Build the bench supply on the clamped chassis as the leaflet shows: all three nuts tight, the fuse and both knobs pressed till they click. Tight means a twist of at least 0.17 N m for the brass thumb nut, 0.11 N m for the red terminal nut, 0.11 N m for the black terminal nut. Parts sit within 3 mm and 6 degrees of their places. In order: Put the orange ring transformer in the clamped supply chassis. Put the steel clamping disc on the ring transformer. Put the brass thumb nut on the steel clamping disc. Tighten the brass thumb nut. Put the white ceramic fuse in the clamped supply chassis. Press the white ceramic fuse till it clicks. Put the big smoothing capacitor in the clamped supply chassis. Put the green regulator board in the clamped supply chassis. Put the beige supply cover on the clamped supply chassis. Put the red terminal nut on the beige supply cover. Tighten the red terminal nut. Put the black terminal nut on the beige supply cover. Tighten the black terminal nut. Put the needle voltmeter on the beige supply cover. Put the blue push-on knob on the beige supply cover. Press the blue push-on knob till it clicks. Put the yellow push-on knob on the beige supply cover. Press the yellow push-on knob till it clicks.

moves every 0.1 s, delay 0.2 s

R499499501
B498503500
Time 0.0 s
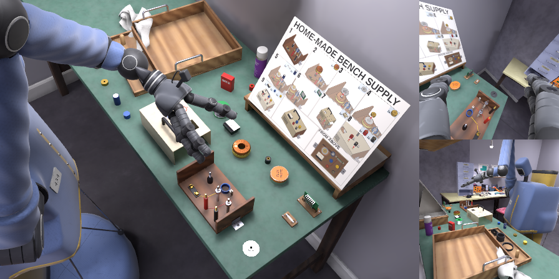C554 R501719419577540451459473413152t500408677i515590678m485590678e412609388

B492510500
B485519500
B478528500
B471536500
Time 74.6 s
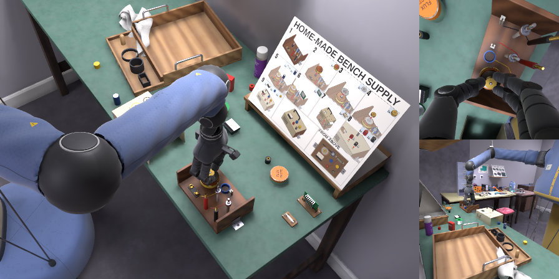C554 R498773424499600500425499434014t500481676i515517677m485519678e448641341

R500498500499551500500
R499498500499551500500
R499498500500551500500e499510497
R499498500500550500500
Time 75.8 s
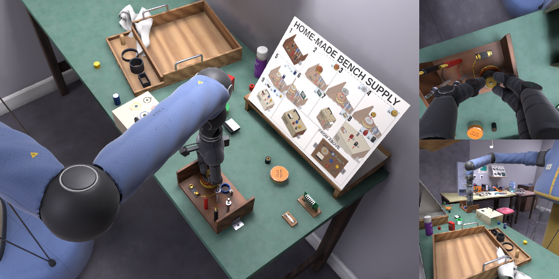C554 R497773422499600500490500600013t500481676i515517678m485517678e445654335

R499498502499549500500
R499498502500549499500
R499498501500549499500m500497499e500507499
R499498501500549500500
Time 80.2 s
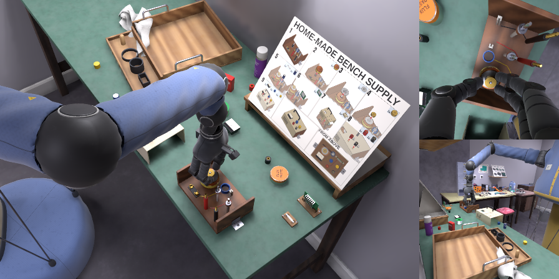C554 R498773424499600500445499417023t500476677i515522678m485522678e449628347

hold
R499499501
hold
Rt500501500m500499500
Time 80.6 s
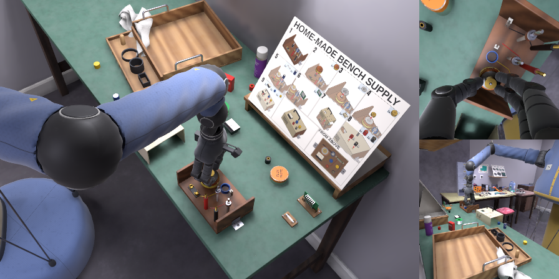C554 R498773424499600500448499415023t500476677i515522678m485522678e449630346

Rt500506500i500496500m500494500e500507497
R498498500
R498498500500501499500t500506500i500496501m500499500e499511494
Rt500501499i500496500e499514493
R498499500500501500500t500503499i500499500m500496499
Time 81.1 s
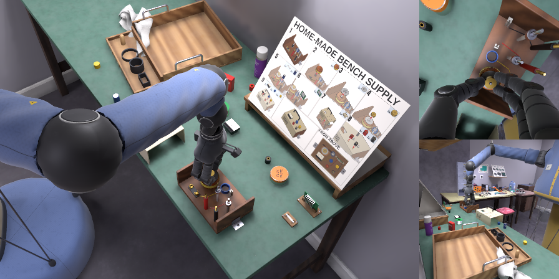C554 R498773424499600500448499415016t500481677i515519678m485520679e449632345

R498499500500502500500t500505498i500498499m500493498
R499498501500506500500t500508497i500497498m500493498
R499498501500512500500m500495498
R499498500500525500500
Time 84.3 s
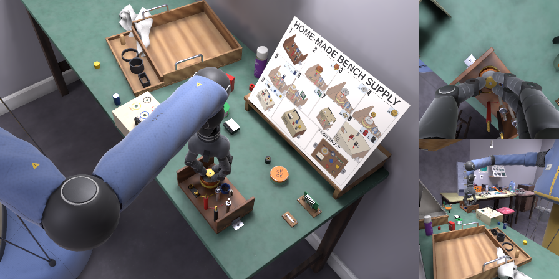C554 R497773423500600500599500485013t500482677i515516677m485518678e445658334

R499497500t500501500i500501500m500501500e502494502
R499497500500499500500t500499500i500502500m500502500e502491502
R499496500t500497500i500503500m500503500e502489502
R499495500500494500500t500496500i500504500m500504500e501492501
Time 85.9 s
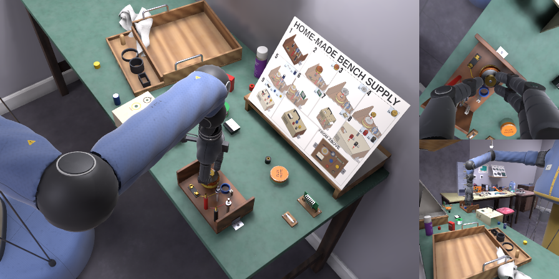C554 R497771422499600500510500599024t500476677i515522678m485522678e446644337

R500498501500451500500e502490505
R500499501500452500500e501498502
R500498501500454500500
R500498501500454499500
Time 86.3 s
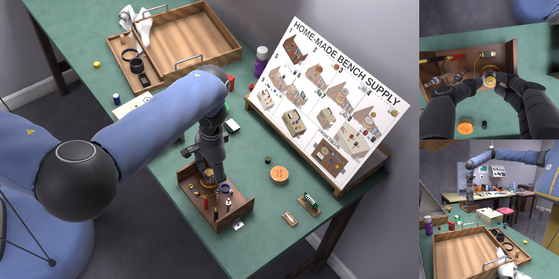C554 R498771423499600500442499581024t500476677i515522678m485522678e447641339

R500498502500452499500e502490506
R499498502500451500500
R499498503500451500500
R499498501500450499500e502492506
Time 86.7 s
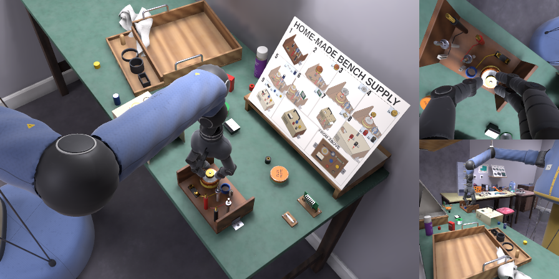C554 R498771423499600500406499533024t500476677i515522678m485522678e447639340

R499498501500450499500
R498498502500451500500e502489507
R497499502500450500500
R498498502500449500500e502487509
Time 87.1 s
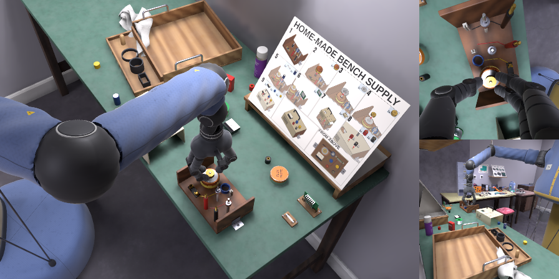C554 R498771423499600500411499454024t500476677i515522678m485522678e448633343

R498499501500448500500
R498498501500448500500
R497498501500448500500e502488510
R498497501500448499500
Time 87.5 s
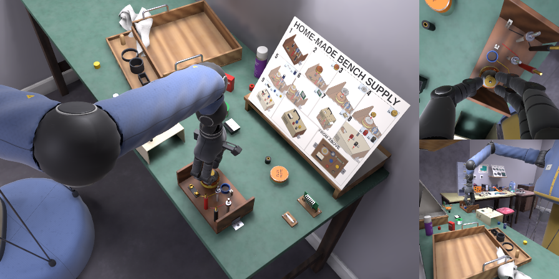C554 R498771424499600500467499406024t500476677i515522678m485522678e449627347

R498499501500448499500e501487509
R497502500500448500500
R497505500500450500500
R498505500500466500500
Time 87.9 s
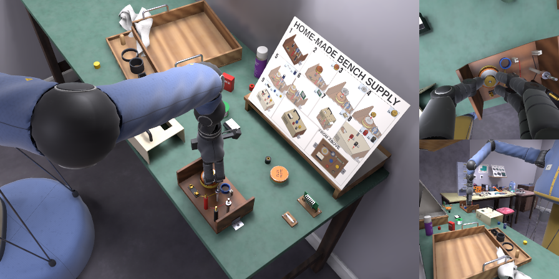C554 R497772424500600500541500409024t500476677i515522678m485522678e449620351

R499503500500485500500
Re501508497
R498500501500500500500
hold
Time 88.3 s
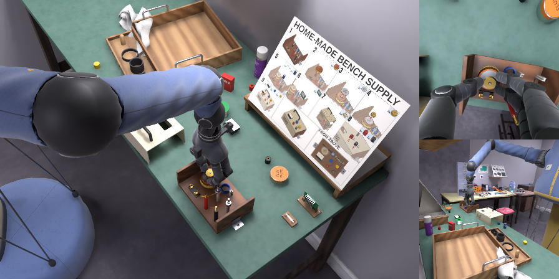C554 R497774423499600500568500426022t500477676i515522678m485522678e449620352

Rt500498501
Rt500500501i500498500m500498500
Rt500503500i500496500m500496500
R498500502t500504500m500496500e501510496
R498500502499501500500t500505500i500496500m500496500e501514494
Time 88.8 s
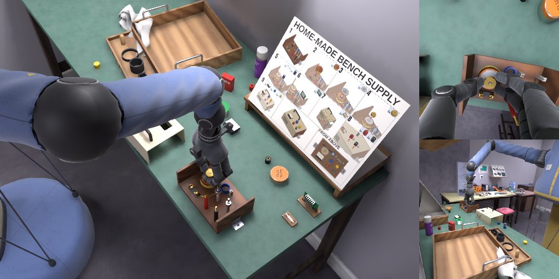C554 R497774423499600500567501426020t500479676i515521678m485521678e449621351

Rt500499500i500501500m500501500e501515494
R499499501500502500500t500504498i500496499m500496499
R499499500500503500500t500511495i500490497m500491497e500514493
R499499501500508500500t500517493i500486495m500486495e500520491
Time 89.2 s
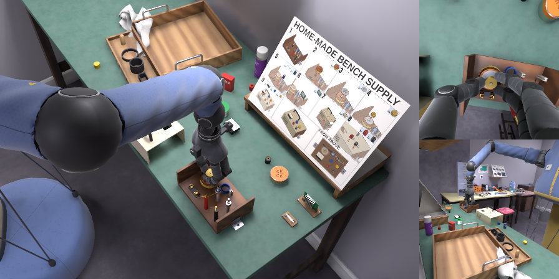C554 R497774424499600500566501425016t500481676i515519678m485519678e449625349

R499499501500514500500e499526487
R500499501500525499500t500516493i500486495e498531485
R500499501499536500500i500487495
R500499501500543500500m500487495
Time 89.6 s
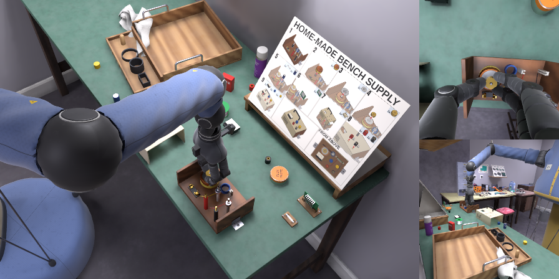C554 R497774424499600500550500413012t500483676i515517677m485517677e449634344

R500499501500547500500i500490496
R499499500500550500500e499514495
R498499500500551500500i500493497m500483494
R497499500500551500500
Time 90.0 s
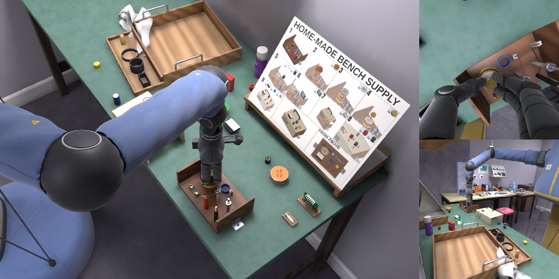C554 R498774424499600500486500401010t500483675i515512676m485520678e448640341

R497499501500550500500i500496498e500507499
R496499501499548500500
R496499502499546500500i500501501e501506501
R496499502500548500500t500516493i500504501m500483494e499511496
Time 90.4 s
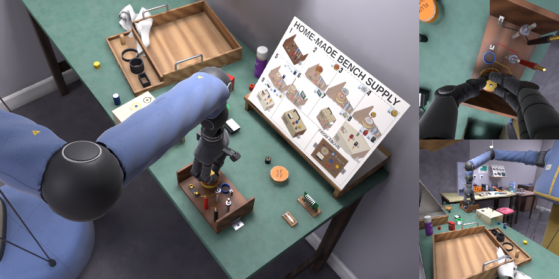C554 R499774423499600499424499435009t500483675i515507674m485521678e448643340

R496500503500550499500i500504502m500479492e499513496
R496500503500538499500e499512497
R496500504500519500500t500516493i500507503m500482494e500506499
hold
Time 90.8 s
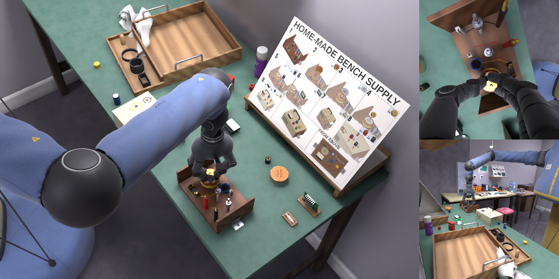C554 R499774422499600499401499488007t500484675i515505673m485521678e447646339

Ri500510504m500481494
Rm500482494
Rt500507497i500505502m500491497
R497500506t500499500i500500499m500499500
Rt500498500i500502500m500501500
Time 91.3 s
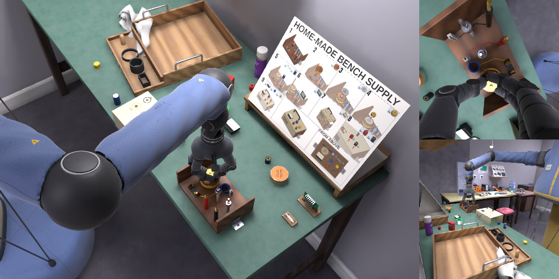C554 R499774422499600499400499497007t500483675i515503673m485522678e447647338

Rt500497500i500504501m500503500
Rt500497500i500507502m500504501
R498499506t500497500i500508502m500505501
Ri500509502m500505501
Ri500510503m500506502
Ri500511503
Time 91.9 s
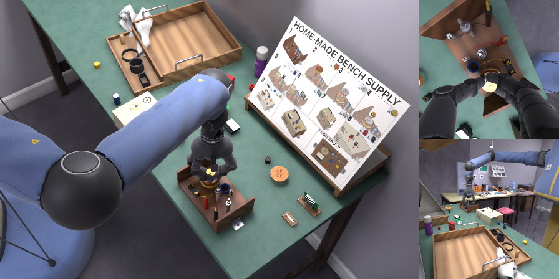C554 R498774422499600499400499498012t500479675i515503672m485523677e447647338

Ri500512504m500506502
R496490506i500512504m500507502
R496478506i500513504
R497469506i500512504m500501500
R498469503m500494499e498480500
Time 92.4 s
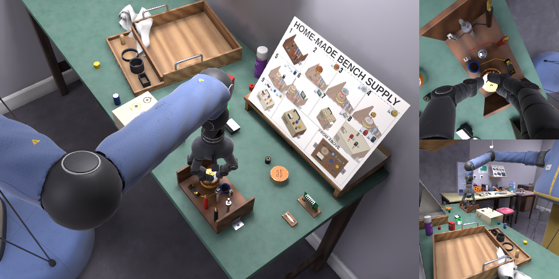C554 R498772422499600500400499497019t500478676i515510674m485530679e447645338

R499478500t500499500i500504501e498483499
R500489500t500498501i500504502e500493501
Rt500497501m500497500e501499502
R499499501i500503501
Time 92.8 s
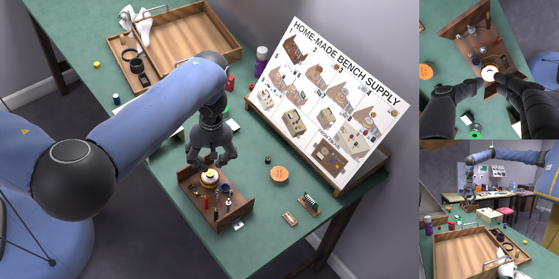C554 R498762423499600500400499497022t500478676i515519676m485526678e446639338

Rm500499500
hold
Ri500501500
Rt500495502i500505502m500504501
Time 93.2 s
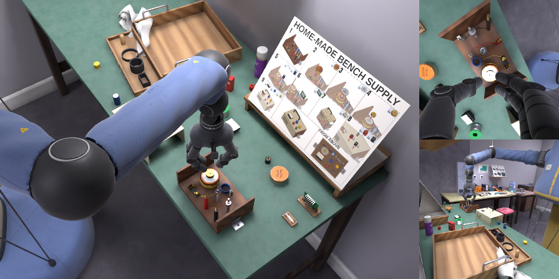C554 R498762423499600500400499497025t500475676i515523678m485524678e446638338

Rt500479506i500522506m500521505
Rt500460506i500540505m500539505
Rt500445500i500556500m500555500
Rt500454495i500542496m500542496
Rt500473494i500529494m500529494
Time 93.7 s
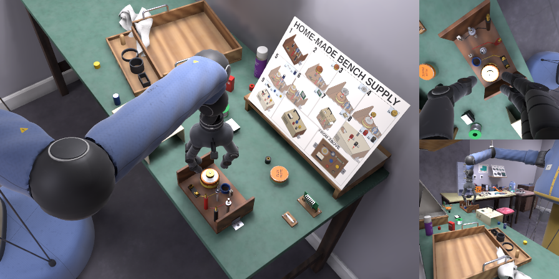C554 R498762423499600500400499497084t500446683i515552684m485552684e446638338

Rt500488496
hold
Rt500498499i500501499m500501499
R499494500500501499500t500509500i500491500m500491500
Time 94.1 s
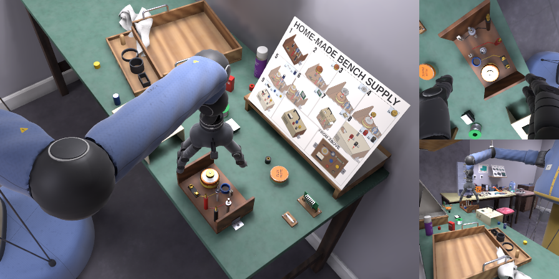C554 R498762423499600500400499497152t500409677i515589679m485589679e446638338

R500488500500502499500t500512500i500488500m500489500
R502486499500504497500t500510499i500489499m500489499
R506489497501507496500t500508499i500490499m500490499
R509493495501510495500t500507500i500489500m500489500
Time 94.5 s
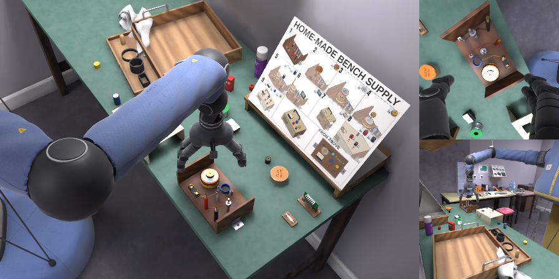C554 R498759423500600500400500499139t500418677i515579679m485580679e445637336

R511497494502511494500t500507500i500488500m500488500
R511499494502512493500t500507500i500488500m500488500
R511500493502513492500t500507499i500488500m500488500
R510500494502513492500t500507499i500488500m500488500
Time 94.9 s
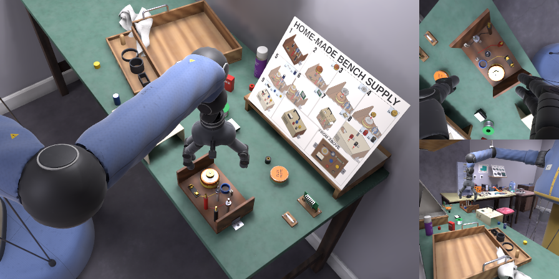C554 R503757421508600501401508514117t500427677i515566678m485566678e443638332

R510501495503514492500t500508500i500488500m500488500
R511502494504515492500t500509500i500488497m500488497
R511502494504515492500t500510500i500488492m500488492e494507490
R510501494504515492500t500510500i500487486m500487486
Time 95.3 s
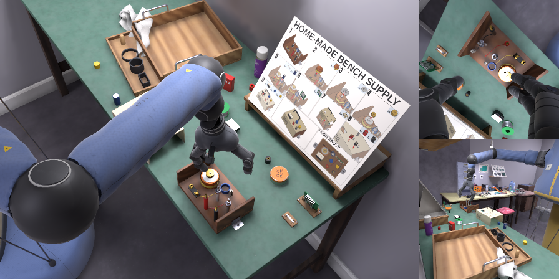C554 R508758418519598502408517534093t500436677i515551678m485551678e440641328

R510501494505516492500t500510500i500488485m500488485
R510502494506517493500t500511496i500489490m500489490
R510503494506517493500t500512490i500490496m500490496
R511503495506517493500t500512485i500490499m500490499
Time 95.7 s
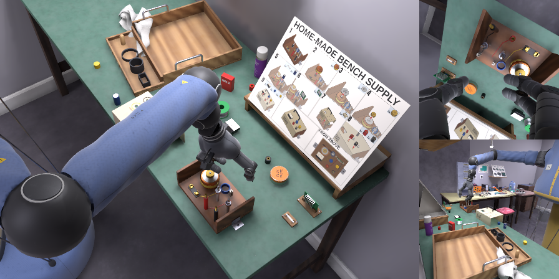C554 R514760415530595502420524556063t500449676i515534662m485534662e437644324

R511503494507517494500t500512486i500488500m500488500
R510503494507517495500t500510492i500493500m500493500e495509493
R510503494507517495500t500507497i500495500m500495500e495507494
R511502495508517495500t500506500i500496500m500496500e497507495
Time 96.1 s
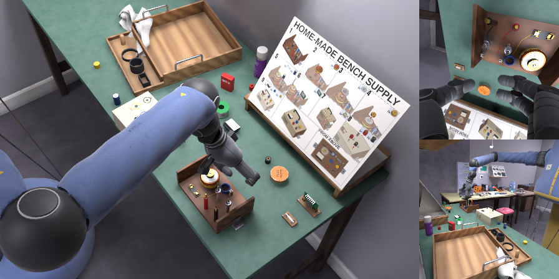C554 R519762412539592502439524576034t500465660i515522660m485522660e436647321

R511502495509518496500t500505500e498510495
R511502494509518498500t500508500
R510503494509517499500
R511502494508517499500t500506500
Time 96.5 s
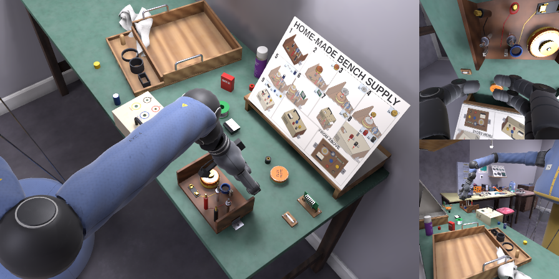C554 R524763410544590502459518590023t500472659i515517660m485517660e435649320

R511502494508518500500t500505500
R511503495509518501500t500501499i500498499m500499499
R511502494509517502500t500504497i500496498m500496498
R511502494509517502500t500502500i500501500m500500499e503504502
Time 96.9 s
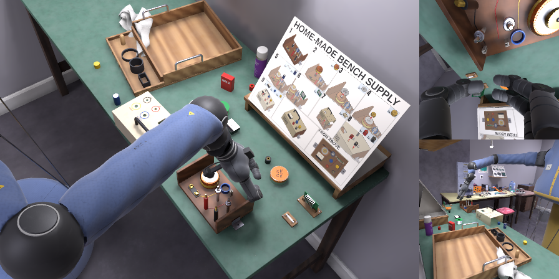C554 R529765407545589501484507599015t500480659i515517660m485517660e435653319

R511502494508517503500i500502501m500501501e504505504
R512502495508517504500t500500501i500502501m500502501e505507505
R512502494508517505500e505507506
R512503494507516505500e506508508
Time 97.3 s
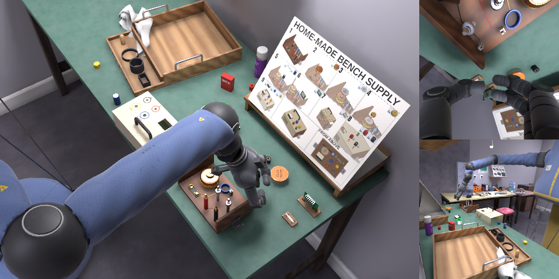C554 R534767403541591502513492599011t500482659i515516660m485516660e436655321

R512502494507516505500e506507508
R512502495507516505500e507507510
R512502495507516506500e507506510
R511503494506515506500e509506513
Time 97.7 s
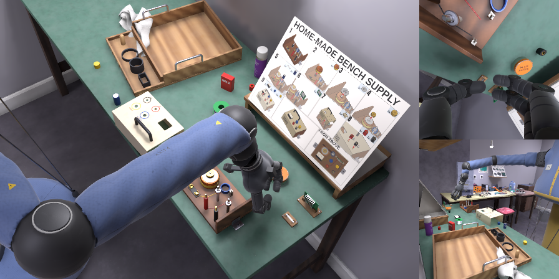C554 R540769401535594503537484591012t500482658i515516660m485516660e438657324

R511503494505515506500
R511503494505514506500
R512503494505513506500
R512504494505513506500
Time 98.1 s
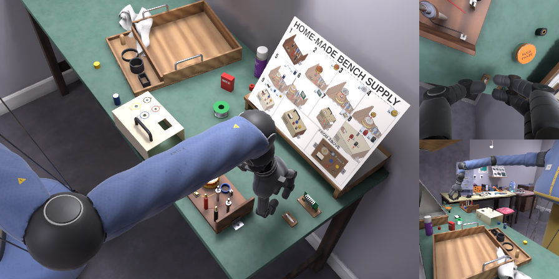C554 R544771398528596504556480581012t500482658i515516660m485516660e441659328

R512504495504512506500
R511504495503511505500
R510506495503511505500
R508507495503510504500
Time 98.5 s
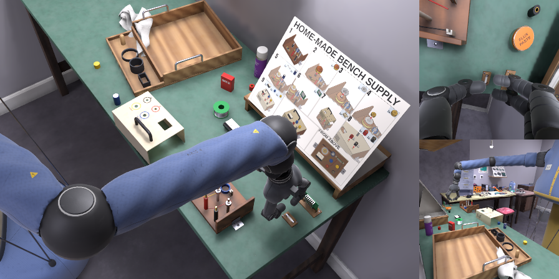C554 R550773395519598507573481565012t500482658i515516660m485516660e445662335

R506508496502508504500
R504509498501505503500
R501510500
R499507501
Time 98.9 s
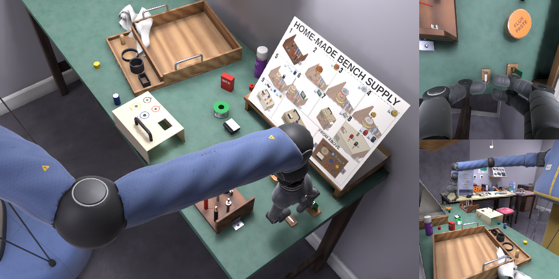C554 R554777393513599509582484554012t500482658i515516660m485516660e448665340

hold
hold
hold
hold
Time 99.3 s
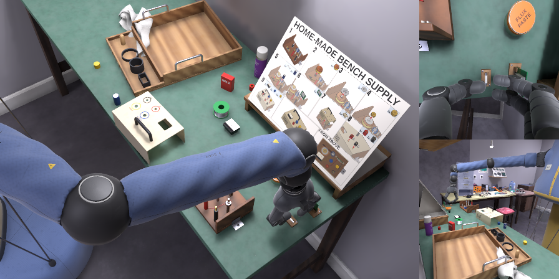C554 R554780393513599509583484554012t500482658i515516660m485516660e448666341

R500508500499499500500
R500517500499497501500
R499518500499497501500e508508515
R499513500499498501500
R499508501
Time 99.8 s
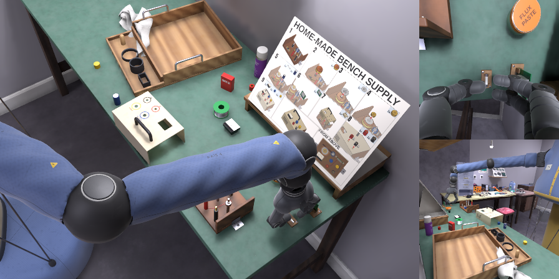C554 R554785393512599508582486556012t500482658i515516660m485516660e449668344

R498506501499499500500
R499504501
hold
Rt500498503
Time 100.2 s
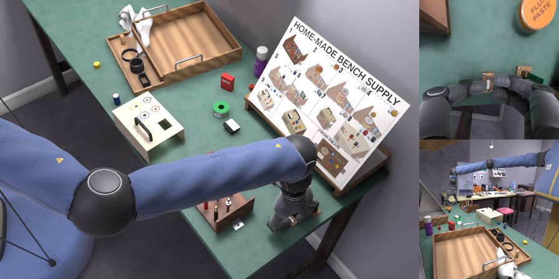C554 R554788392511599507581487558010t500483656i515516660m485516660e450669345

hold
R499502502t500501503i500496500m500496500
R499500502t500503502i500495500m500495500
R499498502i500495500m500495500
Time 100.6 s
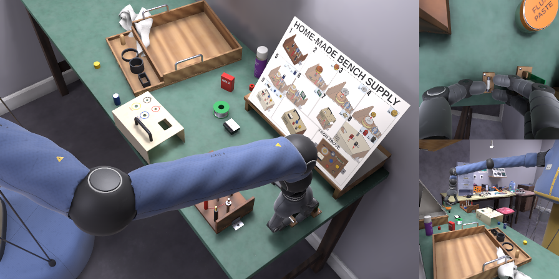C554 R554788392511599507581487558011t500483656i515516660m485516660e450669346

Ri500499500m500495500
Rt500503501i500501500m500500499
Rt500503501
Rt500503501m500501500
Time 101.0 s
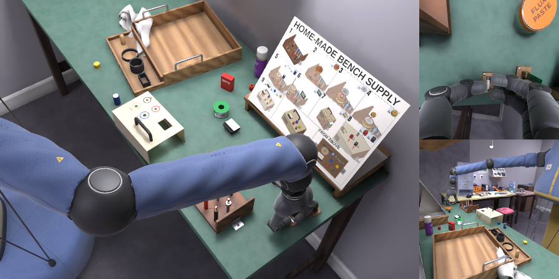C554 R554788393511599507581487558004t500486658i515512660m485511661e450669345

Rt500498501i500499500m500499500
Rt500499500i500497499m500498500
Rt500500499m500497499
Rt500501500
